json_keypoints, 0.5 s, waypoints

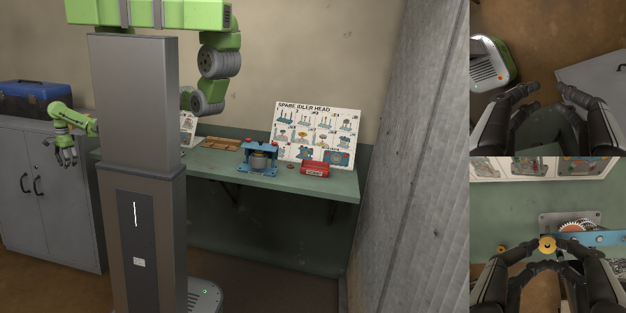R 385 257 139, 0 0 -100, -2 -100 0, 22, tips 19 -19 146, 18 19 146, -18 5 141, -18 -6 141. L 146 571 -12, 0 0 -100, 34 94 0, 24, tips 19 20 146, 18 -20 147, -18 -20 147, -18 19 147. Base. Camera -987 -562 626, 89 25 -37, 28 -96 4
{"right": {"points": [385.4, 256.4, 259.4, 385.6, 277.6, 139.4, 384.7, 235.6, 139.3], "thumb": [18.6, -19.0, 146.0], "index": [18.4, 19.0, 145.8], "middle": [-18.4, 4.7, 141.0], "ring": [-18.4, -5.6, 140.9]}, "left": {"points": [145.7, 571.3, 108.3, 153.4, 591.8, -11.7, 138.4, 550.9, -11.7], "thumb": [18.7, 19.8, 146.4], "index": [18.4, -19.8, 146.6], "middle": [-18.4, -19.6, 146.6], "ring": [-18.4, 19.3, 146.8]}, "base": [0.0, 0.0, 0.000]}

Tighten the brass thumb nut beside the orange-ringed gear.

{"right": {"points": [395.0, 271.5, 260.6, 407.1, 278.2, 140.6, 382.1, 265.6, 140.6], "thumb": [18.5, 5.0, 134.6], "index": [18.4, -14.0, 128.9], "middle": [-18.4, -12.8, 130.3], "ring": [-18.4, 12.0, 131.2]}, "left": {"points": [145.5, 570.7, 108.7, 153.4, 591.3, -11.3, 138.3, 550.6, -11.4], "thumb": [17.9, 20.0, 146.6], "index": [18.4, -19.9, 146.4], "middle": [-18.4, -19.7, 146.9], "ring": [-18.4, 19.7, 147.1]}, "base": [-0.6, -0.6, 0.001]}
